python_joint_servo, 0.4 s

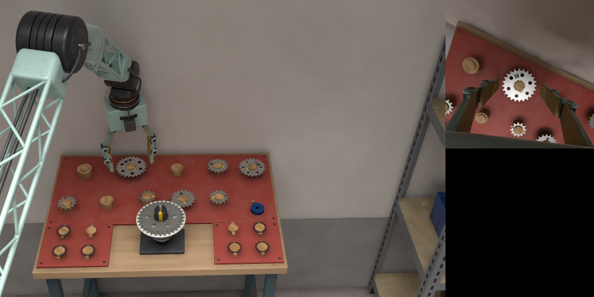R joints 14 57 80 0 44 -31, 928 -227 49, 0 0 -100, 30 -96 0, 118. Torso joints 156. Base. Camera -513 -428 1343, 76 -5 -65, -4 -100 3
arm.servo_j([0.247, 0.989, 1.389, -0.004, 0.761, -0.544])
arm.gripper.move(0.118)
torso.move(0.156)
base.move(0.000, 0.000, 0.000)

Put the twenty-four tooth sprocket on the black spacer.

arm.servo_j([0.247, 0.999, 1.389, -0.004, 0.751, -0.544])
